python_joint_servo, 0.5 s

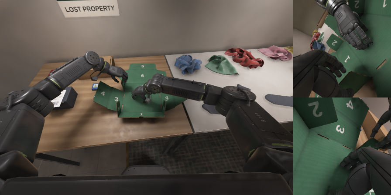R joints 66 24 -87 91 64 -46 7, 508 37 15, 0 0 -100, 47 88 0, 55, tips 13 8 104, 17 74 105, 3 76 105, -11 79 102, -23 78 91. L joints 68 36 -71 66 110 -61 -79, 610 147 73, 21 -11 -97, 2 99 -10, 32, tips 12 -17 104, 18 -62 105, 3 -61 105, -11 -62 102, -23 -64 92. Torso joints 692. Base. Head -1 53. Camera 123 -1 553, 60 -1 -80, -2 -100 0
right.servo_j([1.154, 0.425, -1.520, 1.585, 1.109, -0.811, 0.128])
right.gripper.move(0.055)
right.move_thumb(0.013, 0.008, 0.104)
right.move_index(0.017, 0.074, 0.105)
right.move_middle(0.003, 0.076, 0.105)
right.move_ring(-0.011, 0.079, 0.102)
right.move_little(-0.023, 0.078, 0.091)
left.servo_j([1.182, 0.632, -1.243, 1.146, 1.914, -1.073, -1.374])
left.gripper.move(0.032)
left.move_thumb(0.012, -0.017, 0.104)
left.move_index(0.018, -0.062, 0.105)
left.move_middle(0.003, -0.061, 0.105)
left.move_ring(-0.011, -0.062, 0.102)
left.move_little(-0.023, -0.064, 0.092)
torso.move(0.692)
base.move(0.000, 0.000, 0.000)
head.move(-0.015, 0.930)

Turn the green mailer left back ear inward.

right.servo_j([1.131, 0.423, -1.531, 1.563, 1.100, -0.786, 0.113])
right.gripper.move(0.062)
right.move_thumb(0.013, 0.003, 0.105)
right.move_index(0.017, 0.077, 0.105)
right.move_middle(0.003, 0.077, 0.105)
right.move_little(-0.023, 0.079, 0.090)
left.servo_j([1.162, 0.610, -1.240, 1.099, 1.915, -1.067, -1.413])
left.gripper.move(0.018)
left.move_thumb(0.012, -0.023, 0.104)
left.move_index(0.018, -0.054, 0.105)
left.move_middle(0.003, -0.053, 0.105)
left.move_ring(-0.011, -0.054, 0.102)
left.move_little(-0.023, -0.056, 0.092)
torso.move(0.691)
